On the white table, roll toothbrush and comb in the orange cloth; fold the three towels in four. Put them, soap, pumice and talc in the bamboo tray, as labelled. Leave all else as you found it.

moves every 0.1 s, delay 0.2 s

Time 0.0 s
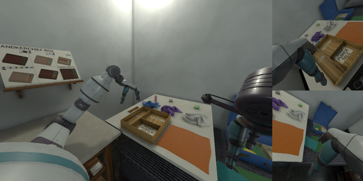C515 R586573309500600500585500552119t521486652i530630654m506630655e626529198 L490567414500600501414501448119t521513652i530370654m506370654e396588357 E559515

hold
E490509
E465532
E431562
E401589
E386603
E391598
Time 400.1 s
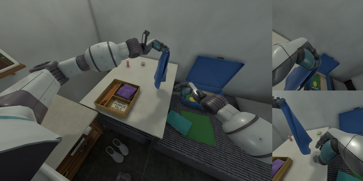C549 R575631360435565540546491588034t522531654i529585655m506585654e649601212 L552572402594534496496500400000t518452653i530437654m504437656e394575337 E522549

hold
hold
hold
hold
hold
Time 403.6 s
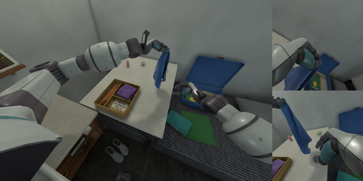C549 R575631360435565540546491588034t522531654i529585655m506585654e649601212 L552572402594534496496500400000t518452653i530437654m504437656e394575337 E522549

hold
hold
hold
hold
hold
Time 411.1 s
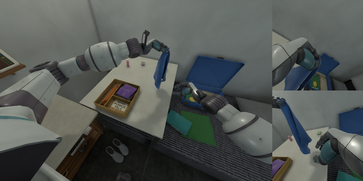C549 R575631360435565540546491588034t522531654i529585655m506585654e649601212 L552572402594534496496500400000t518452653i530437654m504437656e394575337 E522549

hold
hold
hold
hold
hold
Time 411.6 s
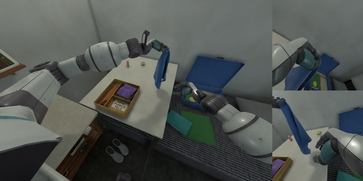C549 R575631360435565540546491588034t522531654i529585655m506585654e649601212 L552572402594534496496500400000t518452653i530437654m504437656e394575337 E522549

hold
hold
hold
hold
R496501499502506503500t500501500i500499500m500499500
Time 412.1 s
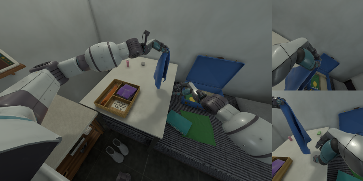C549 R575631360435565540546491588034t522531654i529585655m506585654e649601212 L552572402594534496496500400000t518452653i530437654m504437656e394575337 E522549

R492502499504512506500
R490503498505515508500
R491501499506515508500
R491502499506515507500
R490503500506516507500e455548489
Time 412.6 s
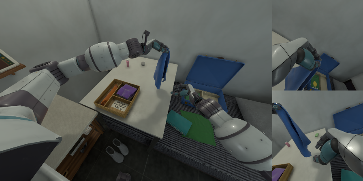C549 R572631360437557554560491579032t522532654i529584655m506584654e642613208 L552572402594534496496500400000t518452653i530437654m504437656e394575337 E522549

R490503500505516507500e451547491
R490502500505516507500e446545491
R490502500506516507500e441544492
R490502500506516506500
R489503501506516506500
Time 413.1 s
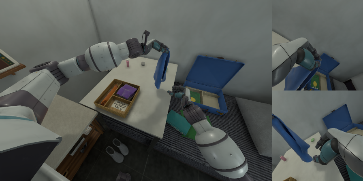C549 R568632361448543574580494560032t522532654i529584655m506584654e619637202 L552572402594534496496500400000t518452653i530437654m504437656e394576337 E522549

R489501503506516505500
R489503503506516504500e430529501
R489502504506517503500e431524503
R488502505506517503500e439517507
R488501506507517502500e452510512
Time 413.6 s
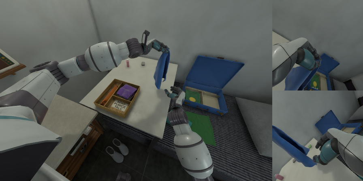C549 R563632363470530591595497532032t522532654i529584655m506584654e580657201 L552572402594534496496500400000t518452653i530437654m504437656e394575337 E522549

R488503506506517501500e462507516
R487502507506517501500e469504520
R487501508506517501500e474502524
R488500509506517500500e477499527
R488501509506517500500e471499527
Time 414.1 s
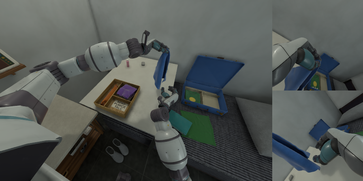C549 R558632366498519598600498502032t522532654i529584655m506584654e561660209 L552572402594534496496500400000t518452653i530437654m504437656e394575337 E522549

R487500509506517500500e466498527
R486501509506517500500e473496531
R488500509506515500500e484494533
R493500506504510500500e493495522
hold
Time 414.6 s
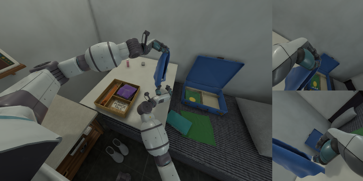C549 R553632370527508596596499473032t522532654i529584655m506584654e549659224 L552572402594534496496500400000t518452653i530437654m504437656e394575337 E522549

hold
hold
hold
hold
hold
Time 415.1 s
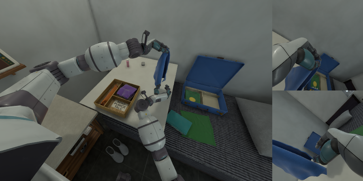C549 R553632371530507595595500470032t522532654i529584655m506584654e548658227 L552572402594534496496500400000t518452653i530437654m504437656e394575338 E522549

hold
R500500500
hold
hold
hold
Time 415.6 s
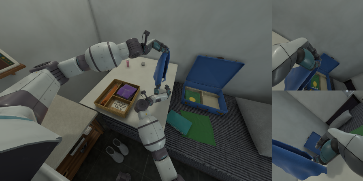C549 R552632371530507595595500470032t522532654i529584655m506584654e548658226 L552572402594534496496500400000t518452653i530437654m504437656e394575337 E522549

hold
hold
hold
hold
hold
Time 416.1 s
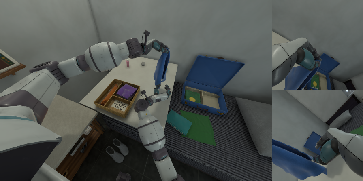C549 R552632371530507595595500470032t522532654i529584655m506584654e548658226 L552572402594534496496500400000t518452653i530437654m504437656e394575337 E522549

hold
hold
hold
hold
hold
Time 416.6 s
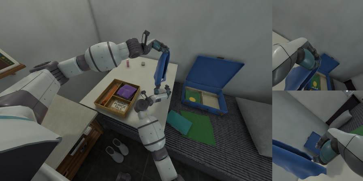C549 R552632371530507595595500470032t522532654i529584655m506584654e548658226 L552572402594534496496500400000t518452653i530437654m504437656e394575337 E522549

hold
hold
hold
hold
hold
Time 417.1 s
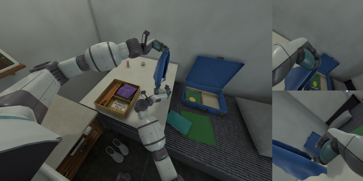C549 R552632371530507595595500470032t522532654i529584655m506584654e548658226 L552572402594534496496500400000t518452653i530437654m504437656e394575337 E522549

hold
hold
hold
hold
hold
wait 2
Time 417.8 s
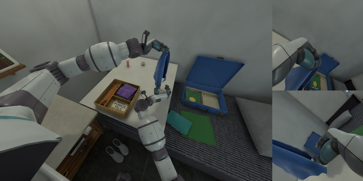C549 R552632371530507595595500470032t522532654i529584655m506584654e548658226 L552572402594534496496500400000t518452653i530437654m504437656e394575337 E522549

hold
hold
hold
hold
hold
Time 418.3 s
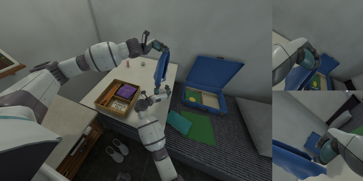C549 R552632371530507595595500470032t522532654i529584655m506584654e548658226 L552572402594534496496500400000t518452653i530437654m504437656e394575337 E522549

hold
hold
hold
hold
hold
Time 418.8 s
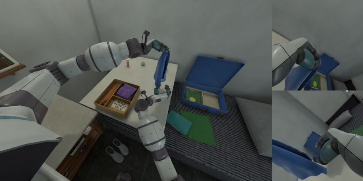C549 R552632371530507595595500470032t522532654i529584655m506584654e548658226 L552572402594534496496500400000t518452653i530437654m504437656e394575337 E522549

hold
hold
hold
hold
hold
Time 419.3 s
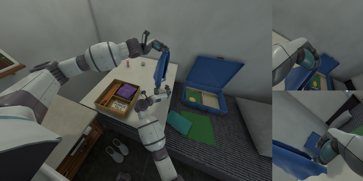C549 R552632371530507595595500470032t522532654i529584655m506584654e548658226 L552572402594534496496500400000t518452653i530437654m504437656e394575337 E522549

hold
hold
hold
hold
hold
hold
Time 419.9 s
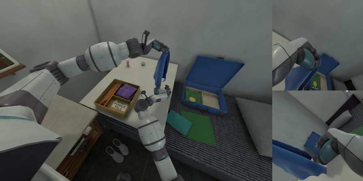C549 R552632371530507595595500470032t522532654i529584655m506584654e548658226 L552572402594534496496500400000t518452653i530437654m504437656e394575337 E522549

hold
hold
hold
hold
hold
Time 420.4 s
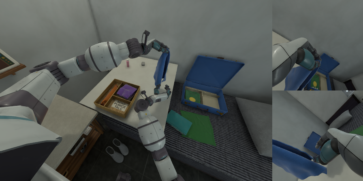C549 R552632371530507595595500470032t522532654i529584655m506584654e548658226 L552572402594534496496500400000t518452653i530437654m504437656e394575337 E522549

hold
hold
hold
hold
hold
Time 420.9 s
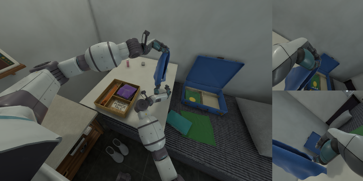C549 R552632371530507595595500470032t522532654i529584655m506584654e548658226 L552572402594534496496500400000t518452653i530437654m504437656e394575337 E522549

hold
hold
hold
hold
hold
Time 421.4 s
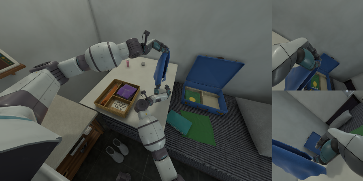C549 R552632371530507595595500470032t522532654i529584655m506584654e548658226 L552572402594534496496500400000t518452653i530437654m504437656e394575337 E522549

hold
hold
hold
hold
hold
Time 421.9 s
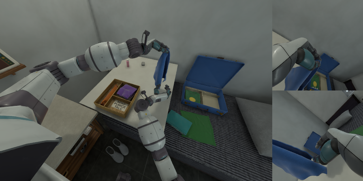C549 R552632371530507595595500470032t522532654i529584655m506584654e548658226 L552572402594534496496500400000t518452653i530437654m504437656e394575337 E522549

hold
hold
hold
hold
hold
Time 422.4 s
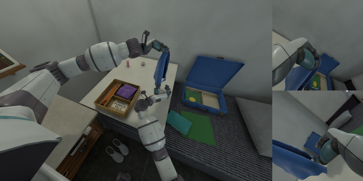C549 R552632371530507595595500470032t522532654i529584655m506584654e548658226 L552572402594534496496500400000t518452653i530437654m504437656e394575337 E522549

hold
hold
hold
hold
hold
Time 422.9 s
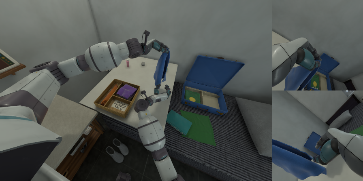C549 R552632371530507595595500470032t522532654i529584655m506584654e548658226 L552572402594534496496500400000t518452653i530437654m504437656e394575337 E522549

hold
R502500506e511497509
R505500512e520495517
R507499516e516494518
R506500515e507495514
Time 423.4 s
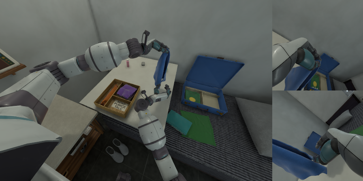C549 R553632374530507595595500470032t522532654i529584655m506584654e552657230 L552572402594534496496500400000t518452653i530437654m504437656e394575338 E522549

R505499514
R505500512
R505500511
R505499509
R505500508
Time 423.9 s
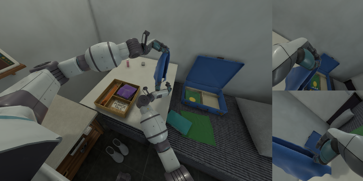C549 R556632381530507595595500470032t522532654i529584655m506584654e554655236 L552572402594534496496500400000t518452653i530437654m504437656e394576337 E522549

R505500508
R504500507
R504500507
R505500506
R505500506
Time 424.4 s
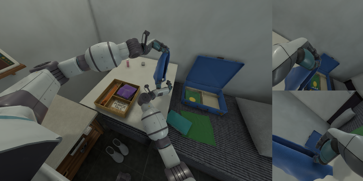C549 R559632385530507595595500470032t522532654i529584655m506584654e554654239 L552572402594534496496500400000t518452653i530437654m504437656e394575337 E522549

R505501506
R505501506
R503500504
hold
hold
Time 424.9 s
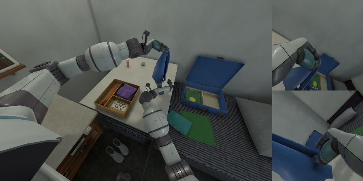C549 R561632388530507595595500470032t522532654i529584655m506584654e555653241 L552572402594534496496500400000t518452653i530437654m504437656e394575337 E522549

hold
hold
hold
hold
hold
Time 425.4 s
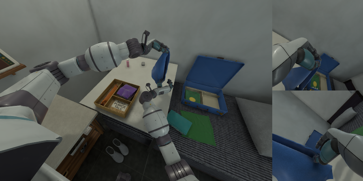C549 R561632388530507595595500470032t522532654i529584655m506584654e555653242 L552572402594534496496500400000t518452653i530437654m504437656e394575337 E522549

hold
hold
hold
hold
hold
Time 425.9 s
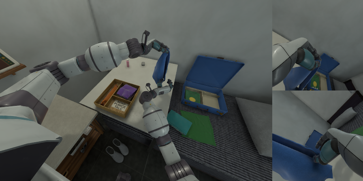C549 R561632388530507595595500470032t522532654i529584655m506584654e555653242 L552572402594534496496500400000t518452653i530437654m504437656e394575337 E522549

hold
hold
hold
hold
hold
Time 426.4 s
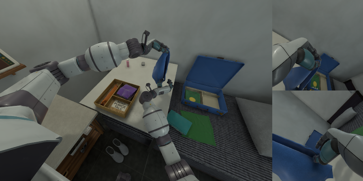C549 R561632388530507595595500470032t522532654i529584655m506584654e555653242 L552572402594534496496500400000t518452653i530437654m504437656e394575337 E522549

hold
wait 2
R499500500t500504500i500497500m500498500
Rt500506500i500495500m500495500
R498500499i500494500
Rt499505500i500494500m500495500
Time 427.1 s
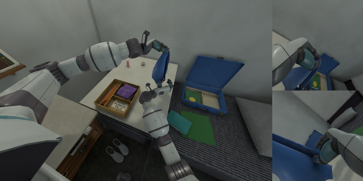C549 R561632388530507595595500470029t522534654i529582655m506583654e555653242 L552572402594534496496500400000t518452653i530437654m504437656e394575337 E522549

R498501500t499505500i500494500m500495500
R498501500t500505500i500494500m500495500
Rt500506500i500494500m500495500
R498500499t500506500i500494500m500495500
Rt500506500i500494500m500495500
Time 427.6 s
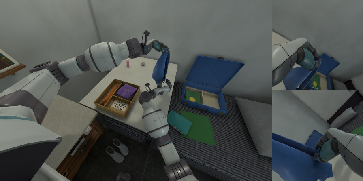C549 R560632388530507595595500470010t521543654i529572655m506574654e554653241 L552572402594534496496500400000t518452653i530437654m504437656e394575337 E522549

R498500500t500506500i500494500m500495500
R498500500t500506499i500493499m500495500
R498500500t500507499i500492499m500495500
R498501499t500506499i500495499m500495500
Rt500504499i500496499m500495500
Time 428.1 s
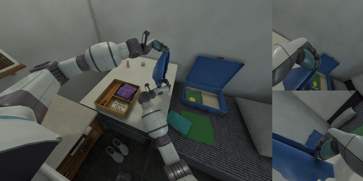C549 R559632387530507595595500470000t521547654i530567656m506567655e553653241 L552572402594534496496500400000t518452653i530437654m504437656e394575337 E522549

R498500500t500505499i500495499m500497500
R498500500t501516495i500487496m500497498
Rt503528490i499480492m501493496
Rt504537485i498476490m501490495
Rm501491495
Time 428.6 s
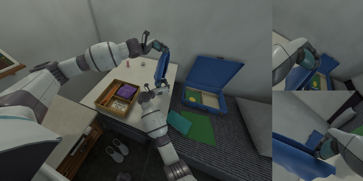C549 R558633387530507595595500470000t521546655i531565656m506563655e553653241 L552572402594534496496500400000t518452653i530437654m504437656e394575337 E522549

hold
hold
hold
hold
hold
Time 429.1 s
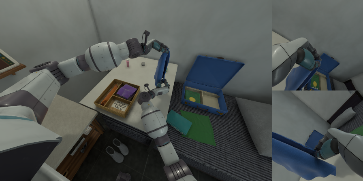C549 R558633387530507595595500470000t522548655i531564655m507561654e553653241 L552572402594534496496500400000t518452653i530437654m504437656e394575337 E522549

hold
hold
hold
hold
hold
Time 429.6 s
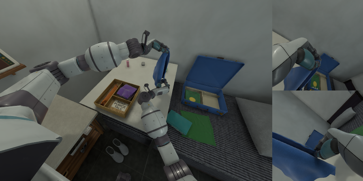C549 R558633387530507595595500470000t522548655i531564655m507561654e553653241 L552572402594534496496500400000t518452653i530437654m504437656e394575337 E522549

hold
hold
hold
hold
hold
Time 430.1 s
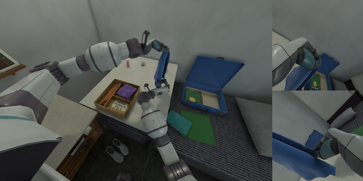C549 R558633387530507595595500470000t522548655i531564655m507561654e553653241 L552572402594534496496500400000t518452653i530437654m504437656e394575337 E522549

hold
hold
hold
hold
hold
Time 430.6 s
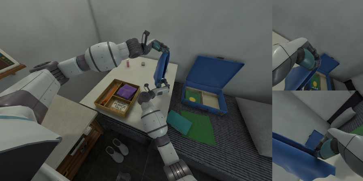C549 R558633387530507595595500470000t522548655i531564655m507561654e553653241 L552572402594534496496500400000t518452653i530437654m504437656e394575337 E522549

hold
hold
hold
hold
hold
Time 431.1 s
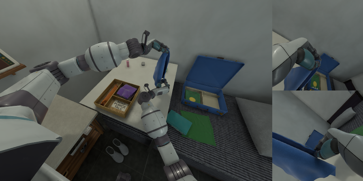C549 R558633387530507595595500470000t522548655i531564655m507561654e553653241 L552572402594534496496500400000t518452653i530437654m504437656e394575337 E522549

R506497499499493500500e519502491 L499501501500501500500
R513494498498486500500e536504481 L498502502500502499500
R517493496498482500500e544503476 L498502502500503499500
R516493496498482500500e545501476 L498502501500503500500
R516492496498482499500 L496501502500503500500
